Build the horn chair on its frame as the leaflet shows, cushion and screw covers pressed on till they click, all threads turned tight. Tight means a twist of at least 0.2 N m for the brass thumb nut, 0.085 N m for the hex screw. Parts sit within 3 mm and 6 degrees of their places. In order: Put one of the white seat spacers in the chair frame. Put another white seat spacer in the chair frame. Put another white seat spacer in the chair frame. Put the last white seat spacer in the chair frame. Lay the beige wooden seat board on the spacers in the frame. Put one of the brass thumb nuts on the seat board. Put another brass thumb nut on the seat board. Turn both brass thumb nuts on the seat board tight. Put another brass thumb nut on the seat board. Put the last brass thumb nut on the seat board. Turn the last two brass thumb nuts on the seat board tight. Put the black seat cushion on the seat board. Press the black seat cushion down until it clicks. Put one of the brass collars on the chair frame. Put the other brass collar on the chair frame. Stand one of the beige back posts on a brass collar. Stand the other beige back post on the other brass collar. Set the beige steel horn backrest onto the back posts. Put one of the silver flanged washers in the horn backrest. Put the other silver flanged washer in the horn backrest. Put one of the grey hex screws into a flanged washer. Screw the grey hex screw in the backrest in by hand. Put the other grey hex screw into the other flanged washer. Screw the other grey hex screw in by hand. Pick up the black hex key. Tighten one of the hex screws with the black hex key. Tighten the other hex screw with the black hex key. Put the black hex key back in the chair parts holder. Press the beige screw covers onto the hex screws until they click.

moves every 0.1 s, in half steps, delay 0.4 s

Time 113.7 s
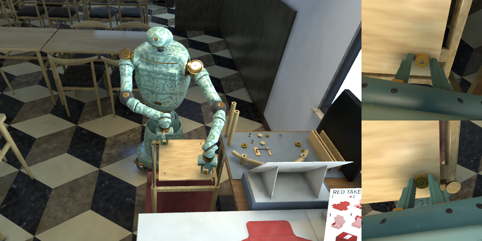C541 R490812555499600500400499505025e427741587 L556813496500600500599500511034e574738563

R502498502500606498500 L500498500502388500500e498492498
R502498502500606498500e501490496 L500498500502390500500
R502498500500606498500 L500498502500390500500
R502498500498606498500 L500498502500404500500
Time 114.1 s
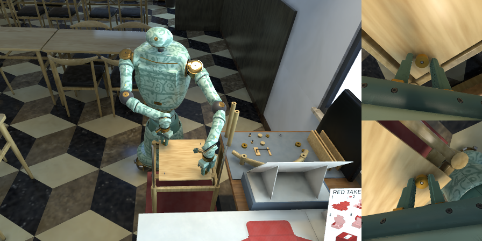C541 R490812555499600500434500575025e427741586 L556813496500600500558500581034e574738563

R502498500498604498500 L502500502500482500500
R502498500498604498500 L500500500500566500466
R502498500498606498500 L500498500498604500500
R502498500498606498500e501490494 L500498502498610500500
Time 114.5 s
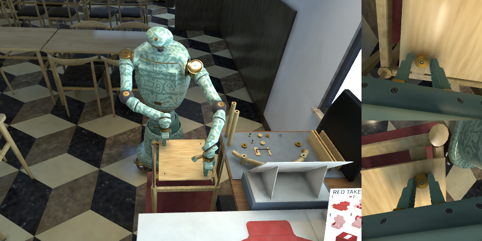C541 R490812555499600500508500600025e427739586 L556812496500600500480500598034e573737563

R502498500500608498500 L500498502500612500500
R502498500500606498500 L500498502500614500500
R502498500498606500500 L500498500500612500500
R502498500498606498500 L500498500500612500500
